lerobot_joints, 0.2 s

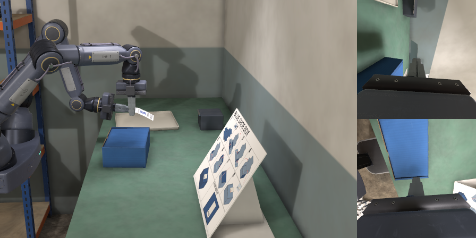R joints -19 48 9 56 -24 87 -57, 570 -52 1011, -1 0 -100, 100 -7 -1, 0. L joints -31 41 -36 131 -2 -68 93, 549 179 953, 99 -6 -14, 14 0 99, 0. Torso joints 460. Base. Camera 641 -1709 1517, 6 95 -31, 100 -6 0
{"right_j1.pos": -18.9, "right_j2.pos": 47.6, "right_j3.pos": 8.9, "right_j4.pos": 55.6, "right_j5.pos": -24.5, "right_j6.pos": 86.8, "right_j7.pos": -57.0, "right_grip.pos": 0, "left_j1.pos": -30.6, "left_j2.pos": 41.5, "left_j3.pos": -35.7, "left_j4.pos": 131.4, "left_j5.pos": -2.0, "left_j6.pos": -68.3, "left_j7.pos": 93.5, "left_grip.pos": 0, "t1.pos": 460.5, "forward.pos": 0.0, "left.pos": 0.0, "turn_left.pos": 0.0}

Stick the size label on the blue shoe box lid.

{"right_j1.pos": -18.9, "right_j2.pos": 47.6, "right_j3.pos": 8.9, "right_j4.pos": 55.6, "right_j5.pos": -24.5, "right_j6.pos": 86.7, "right_j7.pos": -57.0, "right_grip.pos": 0, "left_j1.pos": -40.1, "left_j2.pos": 45.5, "left_j3.pos": -31.1, "left_j4.pos": 134.4, "left_j5.pos": 12.3, "left_j6.pos": -71.3, "left_j7.pos": 90.4, "left_grip.pos": 0, "t1.pos": 460.8, "forward.pos": 0.0, "left.pos": 0.0, "turn_left.pos": 0.0}
